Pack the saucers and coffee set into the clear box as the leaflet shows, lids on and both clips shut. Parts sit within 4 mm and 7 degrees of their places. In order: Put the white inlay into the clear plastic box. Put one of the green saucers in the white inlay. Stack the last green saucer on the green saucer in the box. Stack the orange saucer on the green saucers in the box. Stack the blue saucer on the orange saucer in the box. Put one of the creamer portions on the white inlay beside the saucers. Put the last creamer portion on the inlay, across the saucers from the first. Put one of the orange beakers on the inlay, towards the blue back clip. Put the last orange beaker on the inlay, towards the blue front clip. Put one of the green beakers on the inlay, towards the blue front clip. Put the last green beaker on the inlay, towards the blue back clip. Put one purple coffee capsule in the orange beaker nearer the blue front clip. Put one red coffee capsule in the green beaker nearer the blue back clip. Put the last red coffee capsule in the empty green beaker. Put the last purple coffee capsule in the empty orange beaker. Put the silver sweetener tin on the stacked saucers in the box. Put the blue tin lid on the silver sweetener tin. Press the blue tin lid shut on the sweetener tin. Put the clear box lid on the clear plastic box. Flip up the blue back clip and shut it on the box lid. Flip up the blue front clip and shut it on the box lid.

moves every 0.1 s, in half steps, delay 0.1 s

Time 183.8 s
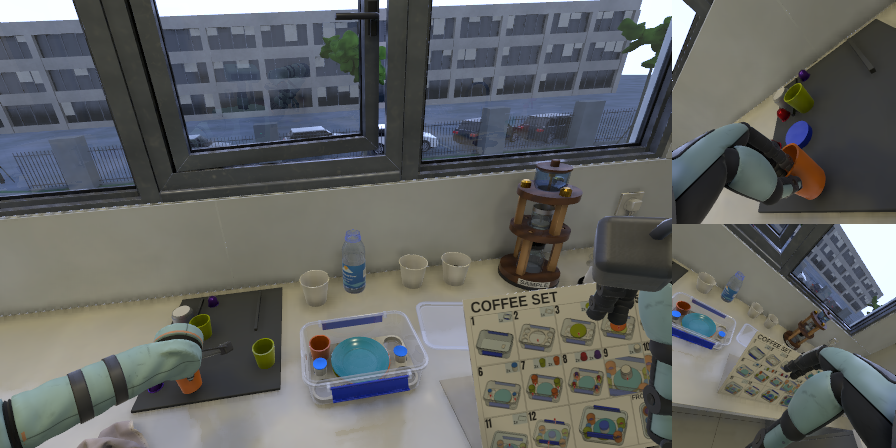C526 R545546288500600500538500593080t513490603i518589604m503590605e599497223 L414641369494599508562510422000t513468604i518456605m504455605e385585289

L579462479502536498500i499509496m500505498
L585466478502536498500
L587468478502538498500
L587468478502538498500
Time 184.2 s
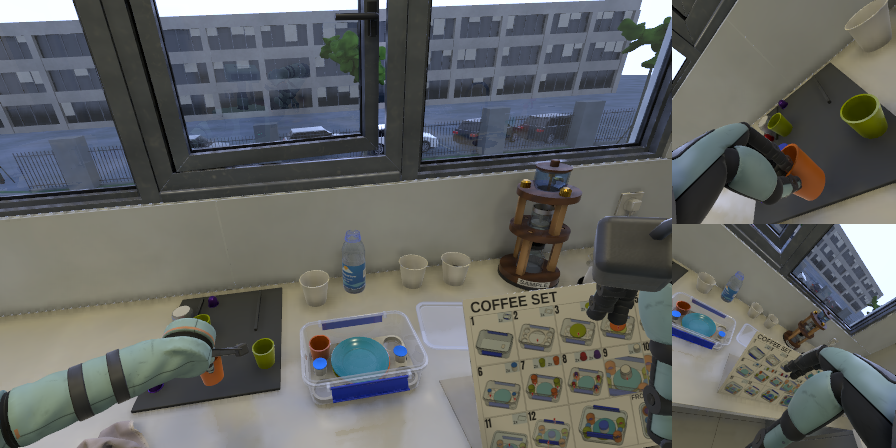C526 R545546288500600500538500593080t513490603i518589604m503590605e598497223 L432633366497599511539511409000t513468604i517457605m503456605e386584291

L587468478502536496500
L589468478502536496500
L589468478502538498500e523502523
L587468478502538498500e525502525
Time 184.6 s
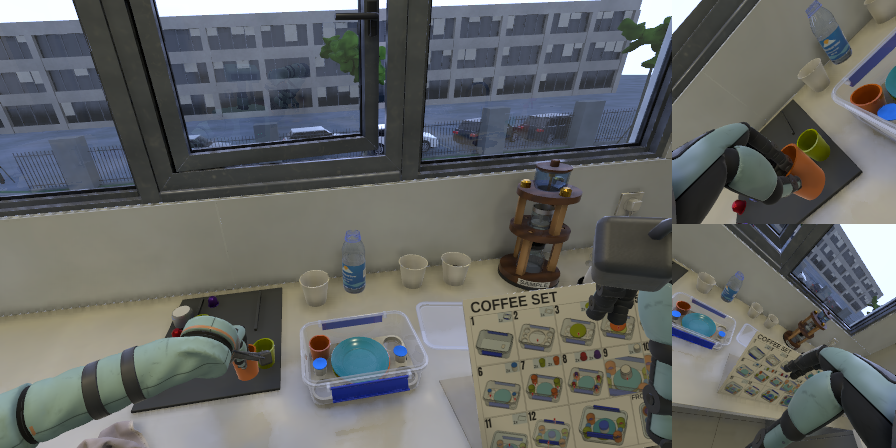C526 R545546288500600500538500593080t513490603i518589604m503590605e598497223 L451627362502599513512512402000t513468604i517457605m503456605e390586295

L587468478502536496500e529506525
L583470478502536496500
L567472481502530498500
L549480486502520498500
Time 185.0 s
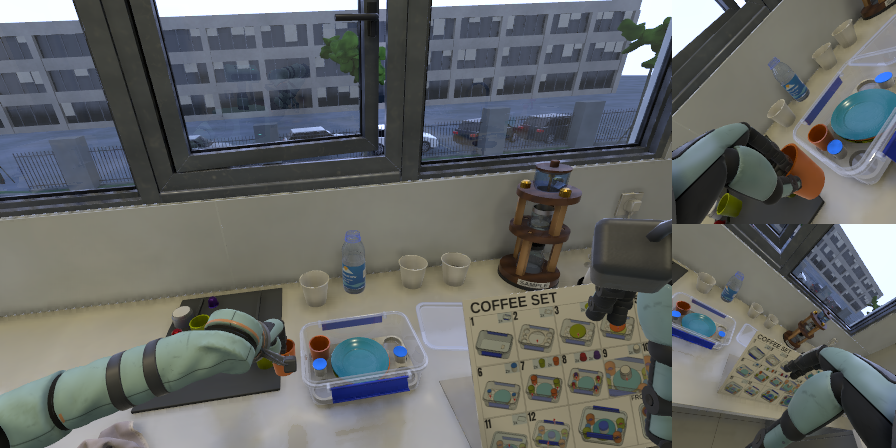C526 R545546288500600500538500593080t513490603i518589604m503590605e598497223 L470621359507599513485514402000t513468604i517457605m503456605e395587301

L528488493502512498500
L508494496
hold
hold
